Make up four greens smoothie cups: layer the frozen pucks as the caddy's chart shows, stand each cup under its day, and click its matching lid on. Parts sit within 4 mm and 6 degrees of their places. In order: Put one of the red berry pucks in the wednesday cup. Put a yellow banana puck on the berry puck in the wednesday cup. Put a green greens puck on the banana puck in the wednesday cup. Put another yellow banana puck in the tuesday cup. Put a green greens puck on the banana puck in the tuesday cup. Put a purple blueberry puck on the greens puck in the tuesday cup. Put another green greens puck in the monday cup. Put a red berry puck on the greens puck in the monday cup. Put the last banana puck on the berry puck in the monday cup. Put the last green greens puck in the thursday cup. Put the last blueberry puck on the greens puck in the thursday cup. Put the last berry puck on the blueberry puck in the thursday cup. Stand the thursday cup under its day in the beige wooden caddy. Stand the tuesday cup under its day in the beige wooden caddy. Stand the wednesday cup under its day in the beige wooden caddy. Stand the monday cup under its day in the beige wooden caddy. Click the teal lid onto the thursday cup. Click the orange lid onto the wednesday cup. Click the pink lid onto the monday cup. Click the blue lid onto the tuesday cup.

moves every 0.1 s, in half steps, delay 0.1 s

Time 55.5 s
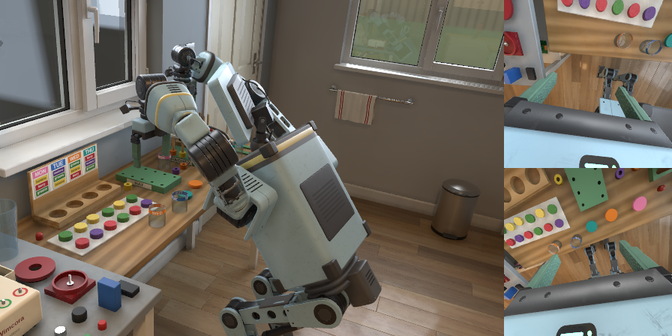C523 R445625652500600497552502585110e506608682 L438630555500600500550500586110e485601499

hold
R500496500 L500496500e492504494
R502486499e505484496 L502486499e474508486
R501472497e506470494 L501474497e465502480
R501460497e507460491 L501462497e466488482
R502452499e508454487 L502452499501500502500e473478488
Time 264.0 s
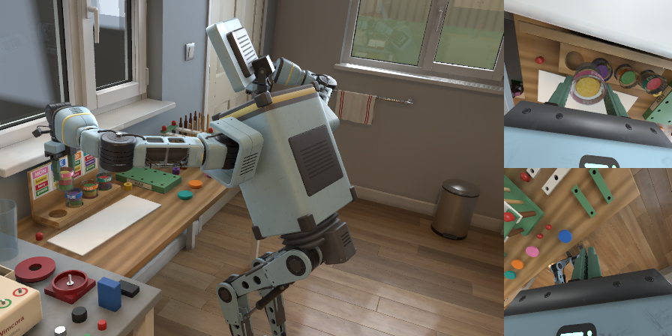C523 R517647767500600500574500567003e591612762 L355669594500600501536499593056e415623548

L486550471
L494544489
L499532498
L500520500
L501510502
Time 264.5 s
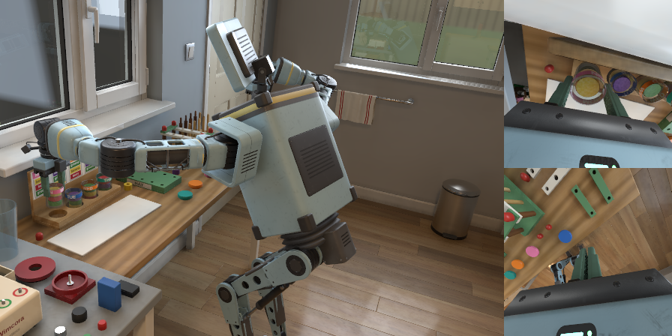C523 R517647767500600500574500567003e591612762 L351680586500600500536500593056e416627546

L501504502
L500502500
hold
hold
hold
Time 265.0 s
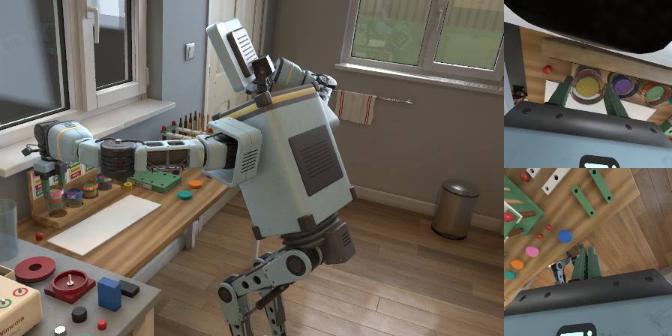C523 R517647767500600500574500567003e591612762 L351682587500600500536500593056e416627546

L503506501
L505512502
L507518502
L507520502
L504520501499502498500
L502518499
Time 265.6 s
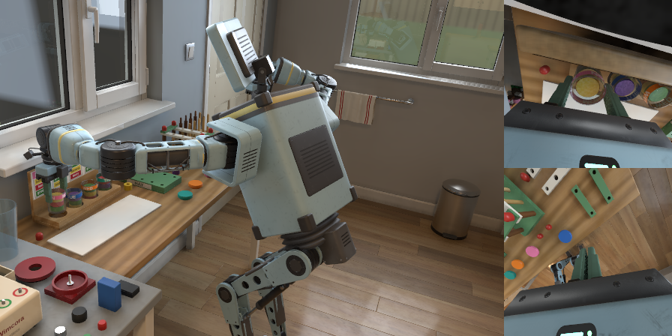C523 R517647767500600500574500567003e591612762 L352686587500600500536500593056e416629545

L501518502500500500500
L501520502
L500518500
L500516500
L500510500
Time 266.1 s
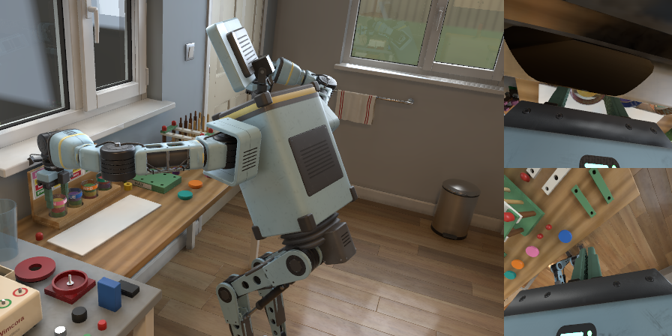C523 R517647767500600500574500567003e591612762 L352691587500600500536500593056e416630546

L500504500
hold
L500500500
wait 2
L500500500500500500512
hold
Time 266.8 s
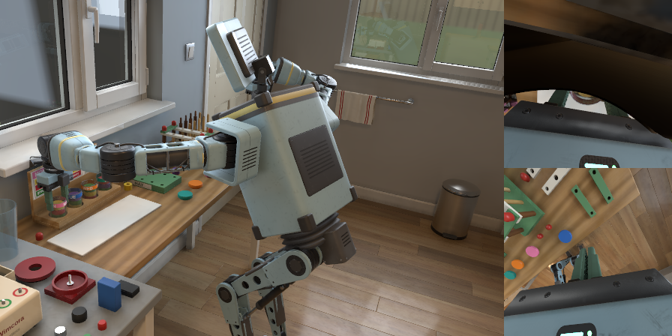C523 R517647767500600500574500567003e591612762 L352692587500600500536500593056e416630546

hold
hold
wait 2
L500482500
L501462502e501482497
L506438504
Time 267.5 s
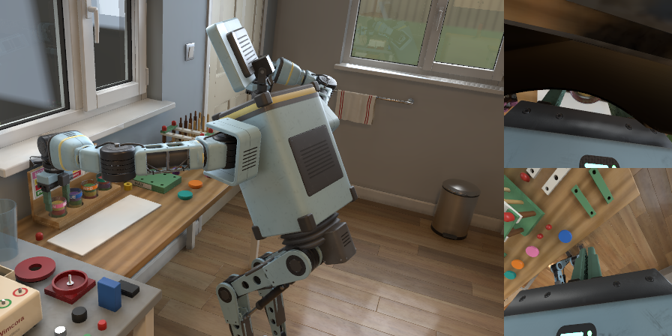C523 R517647767500600500574500567003e591612762 L352691587500600500536500593068e416630546

L516426509500500500505
L540438524
L565458541
L582482552
L588498556
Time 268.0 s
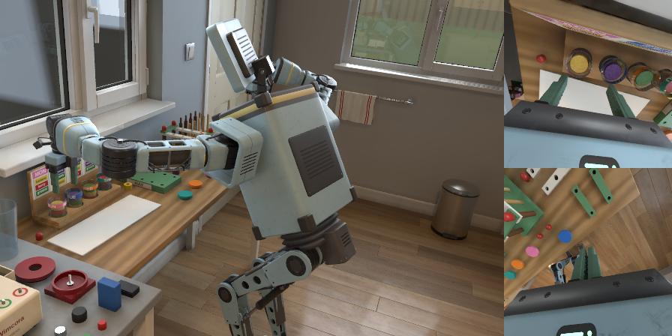C523 R517647767500600500574500567003e591612762 L360676592500600500536500593073e418626542

L590510555
L590516555
L590518555e499498498
L588518556502500499500e496496506
L588518558e492498513
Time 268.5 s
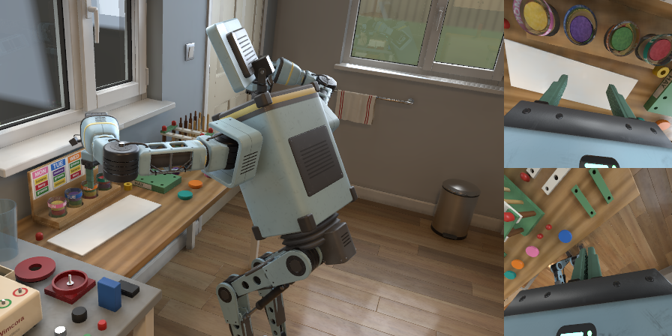C523 R517647767500600500574500567003e591612762 L384678607500600499536501593073e419626540

L590520557e486500522
L590518555
L589518553
L588518556
L588518556
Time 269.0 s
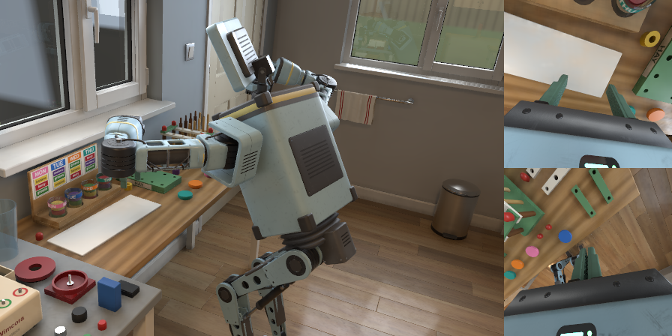C523 R517647767500600500574500567003e591612762 L407683622499600500536501593073e415626546

L590518555501498497500e474496558
L590518555
L590516555
L588516556
L584518553502500499500
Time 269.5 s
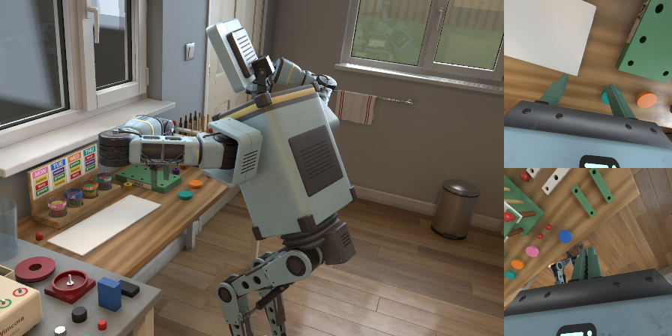C523 R517647767500600500574500567003e591612762 L431688637500600499535501594073e408626565

L579520549e490508591
L565522539e492506575
L548524528e497510556
L529518517
L517510511
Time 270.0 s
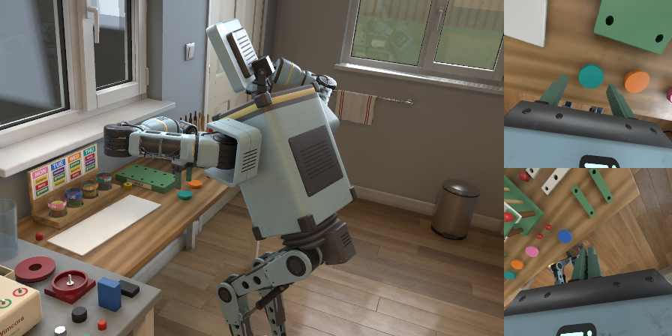C523 R517647767500600500574500567003e591612763 L449693648500600500535500594073e406629587

hold
L503504501
L501502502
hold
hold
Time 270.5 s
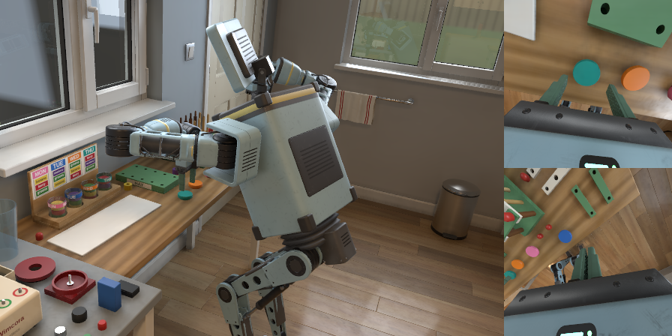C523 R517647767500600500574500567003e591612762 L452695650500600500535500594073e406630590

hold
L495518498
L490538497
L492546496
L495544498
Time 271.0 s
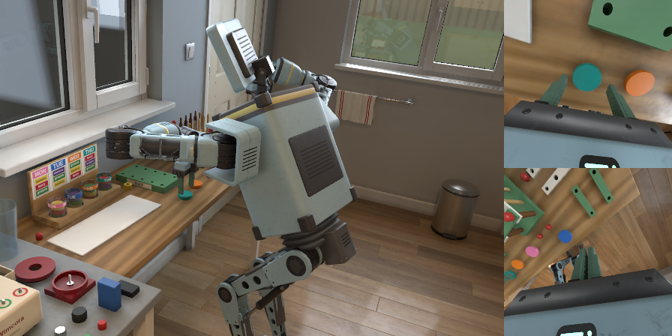C523 R517647767500600500574500567003e591612762 L450701649500600500535500594073e406634589

L498530501
L500518500
hold
hold
hold
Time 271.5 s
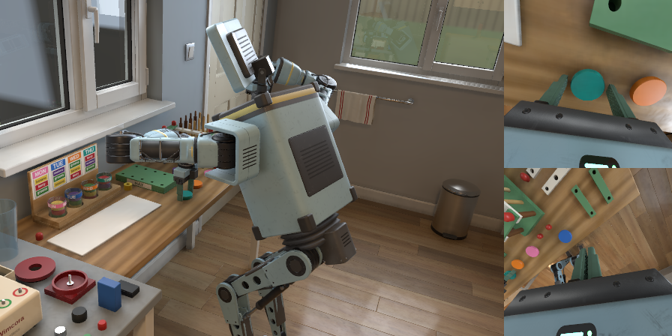C523 R517647767500600500574500567003e591612762 L450706649500600500535500594073e406637589

L500500500501500497478
hold
L500500500500500500500
hold
hold
L500500500500500500493
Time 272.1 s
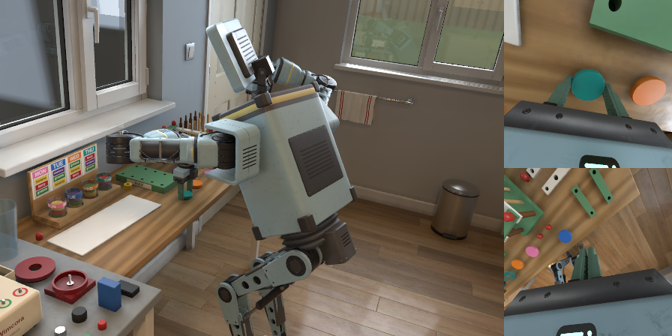C523 R517647767500600500574500567003e591612762 L450706649500600500535500594058e406637588

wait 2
L500482500
L497462499
L485440499e500458489
L470430498
L441434495
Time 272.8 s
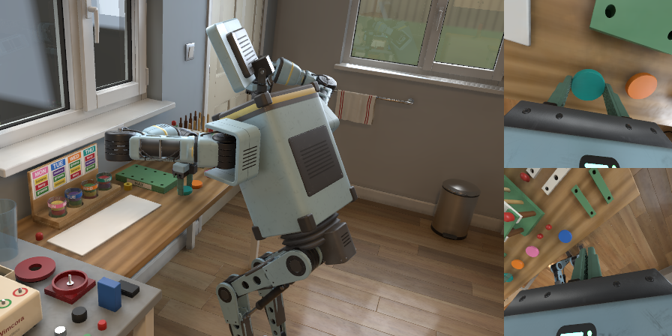C523 R517647767500600500574500567003e591612762 L449699649500600500535500594058e406632587

L417448493498500501500
L404458492
L402464492
L400464493
L398464494
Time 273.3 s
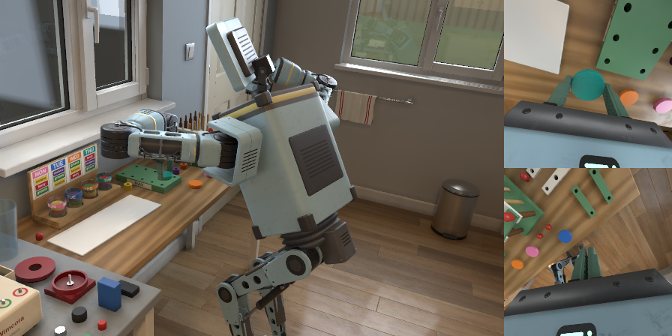C523 R517647767500600500574500567003e591612762 L428685647501600500535500594058e407625574

L399466491
L400466493e502482489
L400464493
L400464493499502503500
L400464493
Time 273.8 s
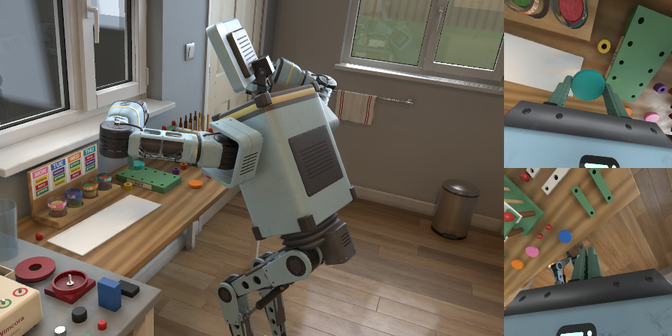C523 R517647767500600500574500567003e591612762 L399674645501600500536499593058e408621570

L402472492
L408492492
L420514494
L446536496
L476546498
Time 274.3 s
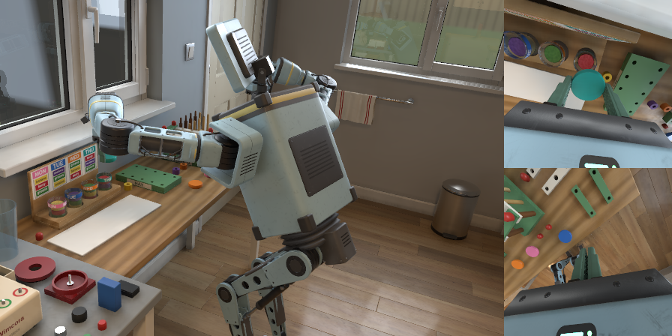C523 R517647767500600500574500567003e591612762 L375671643500600500536500593058e407622574

L494540500
L500524500
L503512501
L500506500
L500502500
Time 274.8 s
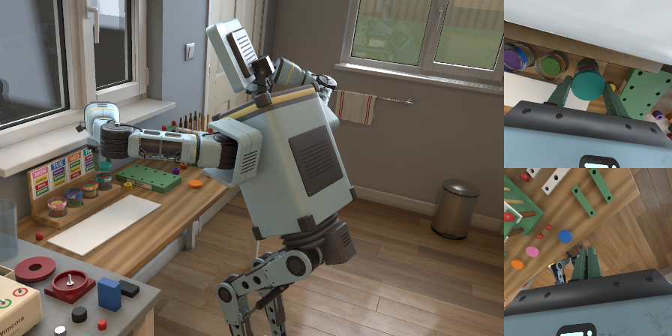C523 R517647767500600500574500567003e591612762 L373678643500600500536500593058e407625574

hold
hold
hold
L501510497
L501520497
L501528497e499504503
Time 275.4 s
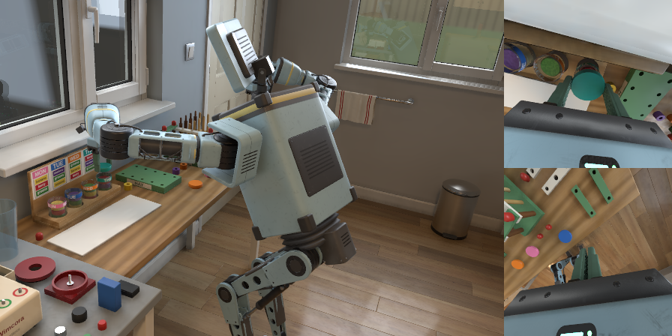C523 R517647767500600500574500567003e591612762 L373680643500600500536500593058e407625574

L502528499
L500522500
L500516500
L500512500
L502516499
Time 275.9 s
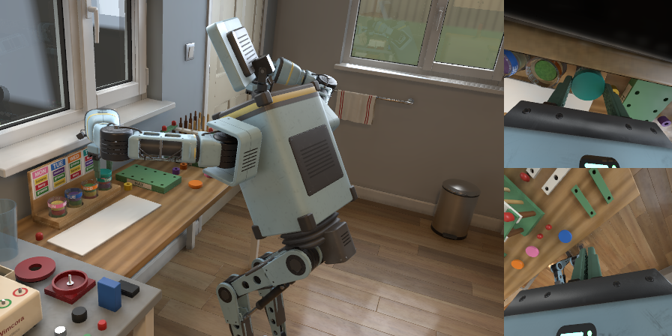C523 R517647767500600500574500567003e591611762 L373686643500600500536500593058e407627574

L500518500
L500522500
L499526498
L499530498
hold
L499528498
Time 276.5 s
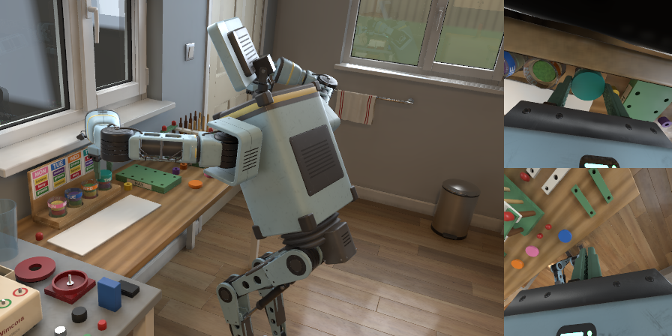C523 R517647767500600500574500567003e591611762 L373687643499600501536499593058e407628574

L499518498
L499506498497500499513
L499504498
hold
L503498501500500500500
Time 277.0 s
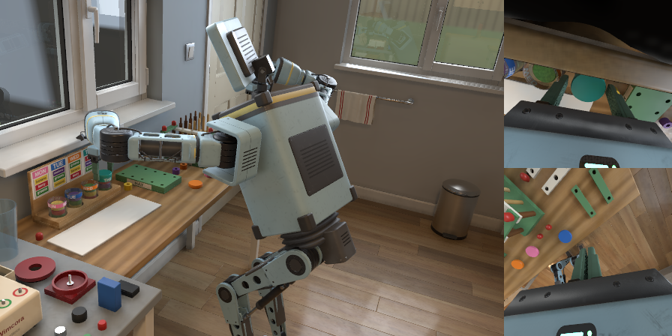C523 R516647767500600500574500567003e591612762 L373687642500600500536500593071e407628574

hold
hold
L498500501
hold
hold
L503482501
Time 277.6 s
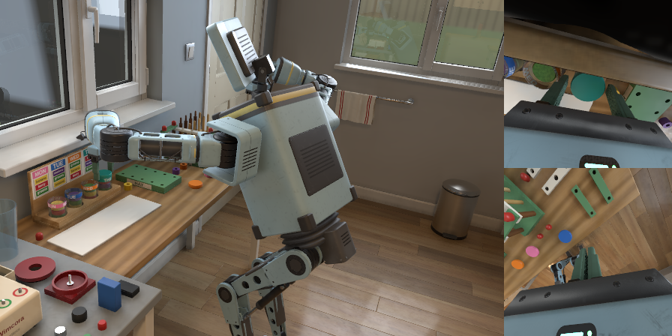C523 R517647767500600500574500567003e591611762 L373687643500600500536500593071e407628574

L510464503
L529452511
L551456518500500500503
L574472529
L589494536e498488513
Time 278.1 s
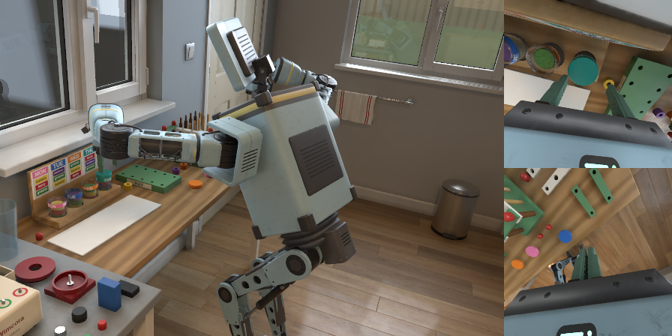C523 R517647767500600500574500567003e591611762 L381678646500600500536500593074e407624574

L598510537
L598516537
L596518538
L596522538
L598524537501500497500
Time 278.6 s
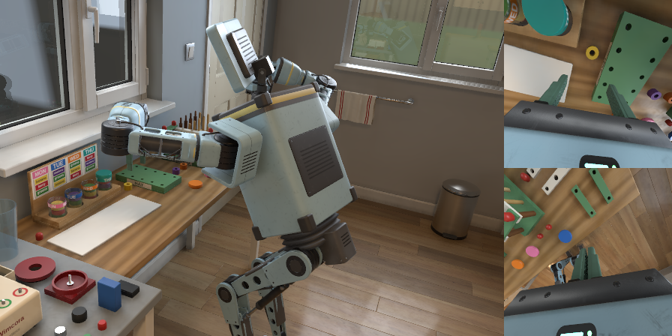C523 R517647767500600500574500567003e591612762 L404680655499600500536500593074e406624579

L598524537e500500547
L598524537
L598524537
L597526536
L594522537
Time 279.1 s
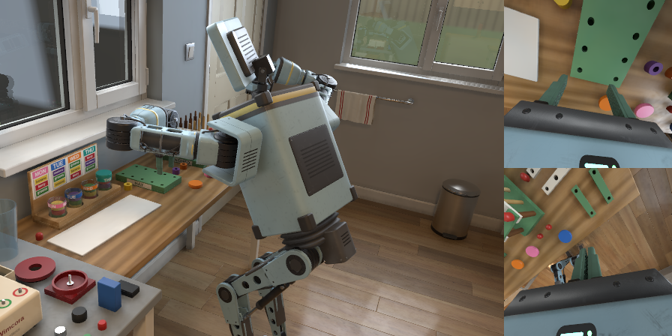C523 R517647767500600500574500567003e591611762 L430687665500600500536500593074e406625593

L591522536
L586522533501498497500e520510574
L573520527
L554516521
L534512513
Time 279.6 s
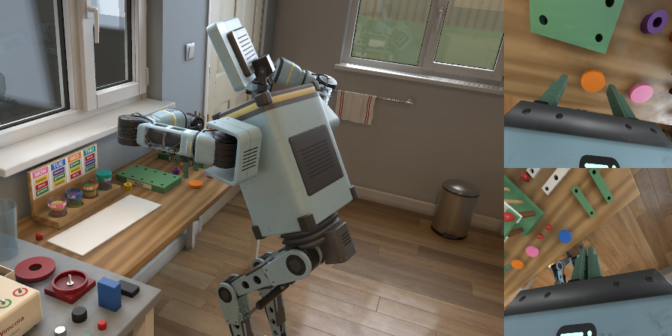C523 R517647767500600500574500567003e591611762 L455693675500600500535500594074e411629614

L520508508
L510504505
hold
hold
L500500500
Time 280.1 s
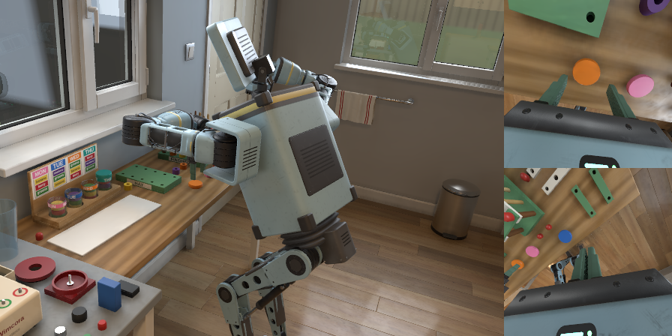C523 R517647767500600500574500567003e591611762 L458695676500600500535500594074e412630617

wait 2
L497506499
L493514498
L490526497
L489534498
L493536498
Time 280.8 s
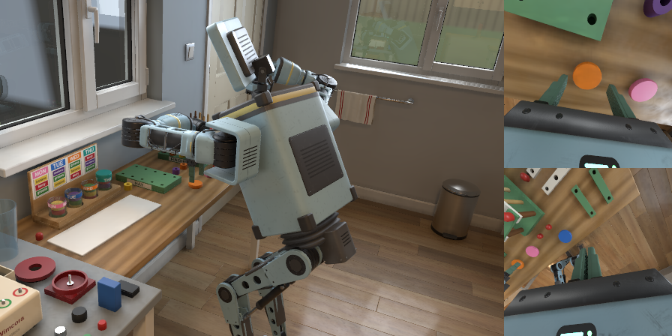C523 R517647767500600500574500567003e591611762 L457699676501600500535500594074e412632616

L497534499
L502526499
L500514500
L500506500
hold
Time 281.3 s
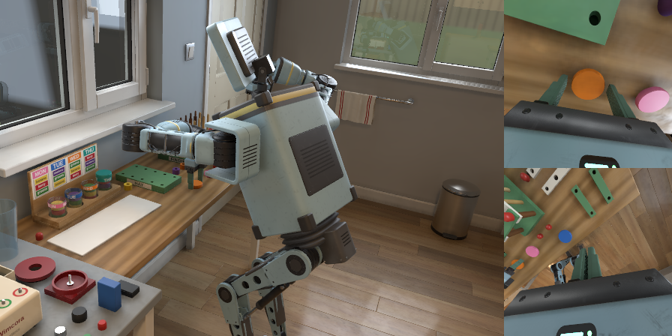C523 R517647767500600500574500567003e591611762 L456705676500600500535500594074e412636616

hold
L500500500500500500477
hold
hold
hold
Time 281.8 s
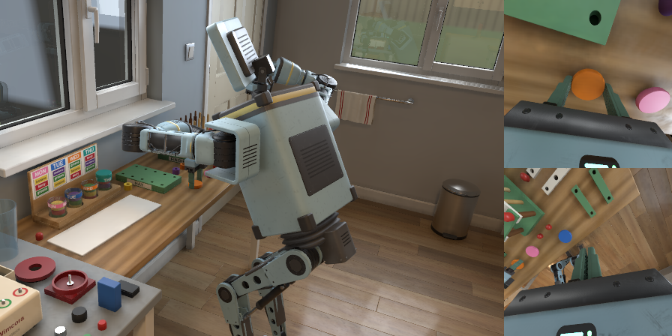C523 R517647767500600500574500567003e591611762 L456706676500600500535500594057e412636615

hold
hold
L500482500
L497460499
L485440493
L469432483
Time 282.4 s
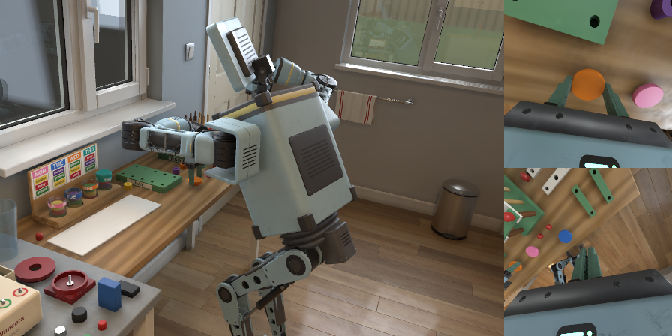C523 R517647767500600500574500567003e591611762 L455698675500600500535500594057e411632614

L444440469e483458447
L423454457
L411466451499502503500
L405470449
L407474448
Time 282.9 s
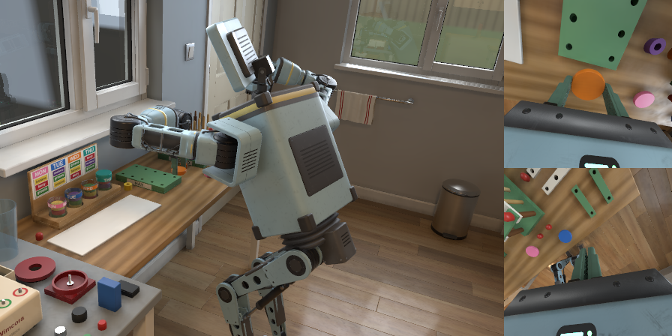C523 R517647767500600500574500567003e591612762 L438687665500600500536500593057e407625599

L407474448
L408474450e501488425
L407474448e505484430
L407474448
L407474448
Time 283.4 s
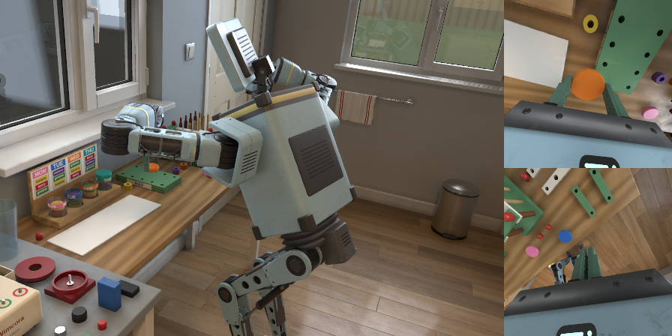C523 R517647767500600500574500567003e591612762 L412679650500600500536499593057e407622574

L406472450
L408474450498500501500
L410474449
L408474450
L407472448e506492481
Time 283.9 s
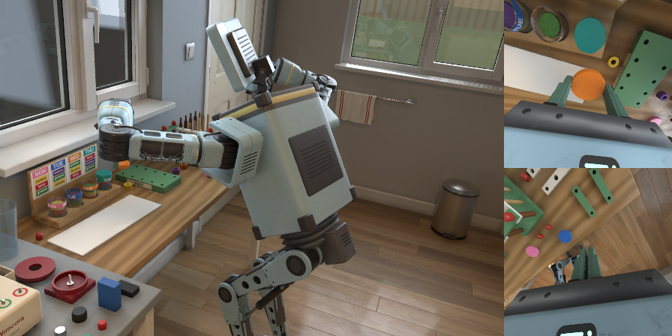C523 R517647767500600500574500567003e591612762 L390672638501600500536499593057e409622565

L410476449499500503500e506490487
L415494452e502498493
L426516458e499506498
L450534473
L476546487
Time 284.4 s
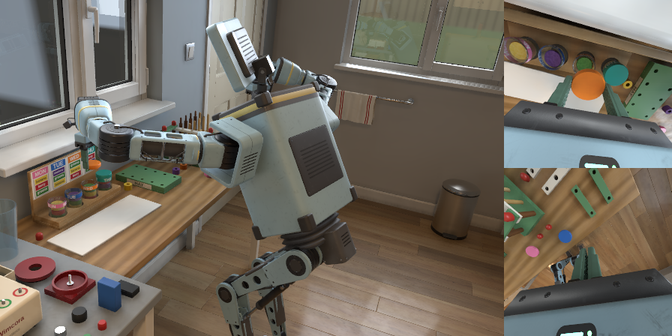C523 R517647767500600500574500567003e591612762 L367672625500600500536500593057e410622562

L494540496
L500524500
L500512500
L500506500
hold
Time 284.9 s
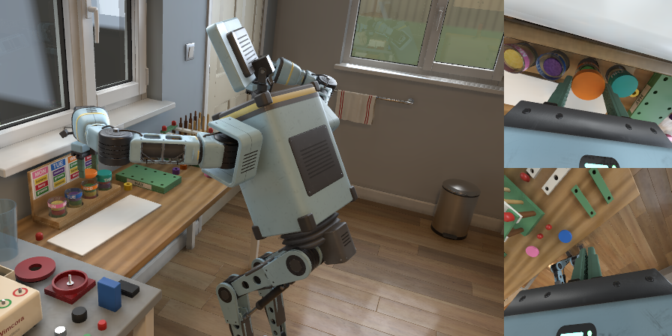C523 R517647767500600500574500567003e591612762 L366678624500600500536500593057e409624561

hold
hold
L502512499
L502524499
L499530498
L499528498
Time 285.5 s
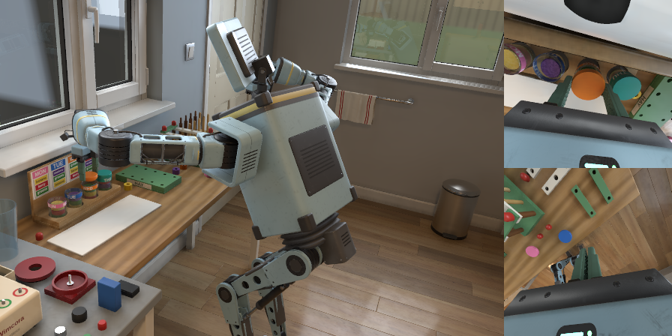C523 R517647767500600500574500567003e591612762 L366681624500600500536500593057e409626561

L500522500
L500516500
L500514500
L500518500
L500520500
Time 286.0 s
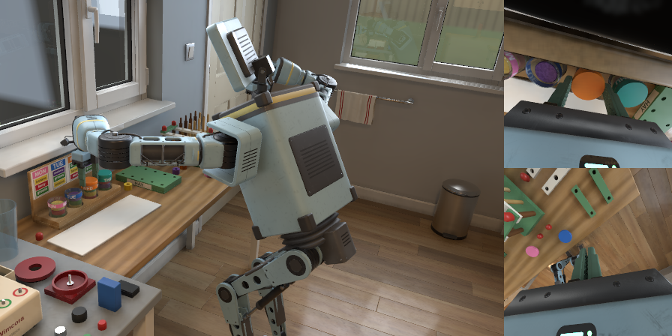C523 R517647767500600500574500567003e591612762 L366686624500600500536500593057e409628561

L500524500
L499528498
L501532497
hold
L501530497
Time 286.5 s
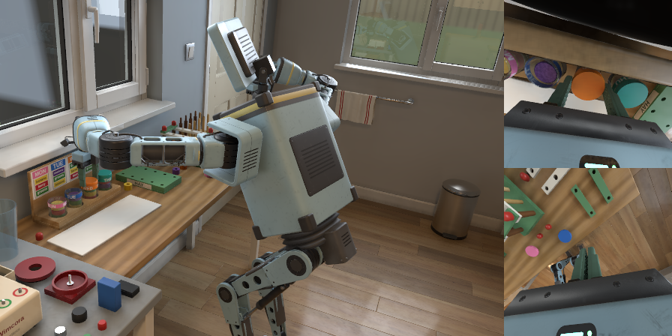C523 R517647767500600500574500567003e591612762 L366687624499600501536500593057e409628561

L499520498
L499508498499502496513
L502506499
hold
hold
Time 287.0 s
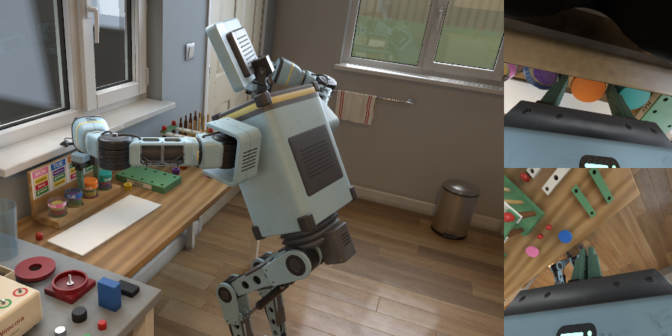C523 R516647767500600500574500567003e591612762 L366688624500600500537500593070e409628561

L500498500
hold
hold
hold
L500482500
L503462501
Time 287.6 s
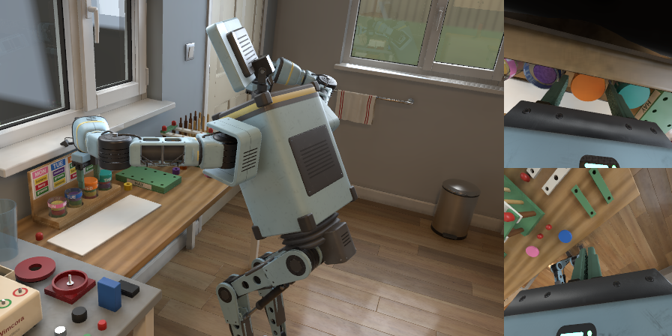C523 R517647767500600500574500567003e591612762 L366687624500600500537500593070e409628561

L515444512
L532442525500498500503e499474504
L556460544e498476511
L574484559
L582502564
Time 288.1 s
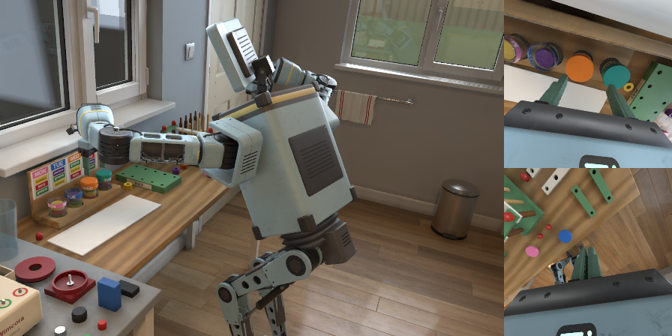C523 R517647767500600500574500567003e591612762 L373675629500600500536500593073e409623562

L584508564
L584514564
L583514566e492496543
L582516564
L584518564
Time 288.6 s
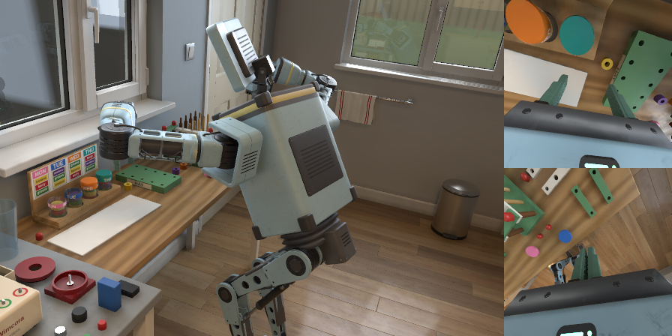C523 R517647767500600500574500567003e591612762 L395677646500600500536500593073e407623571

L584520564
L584518564
L584516564502500499500e500502572
L584516564e503500575
L582516564e508500576
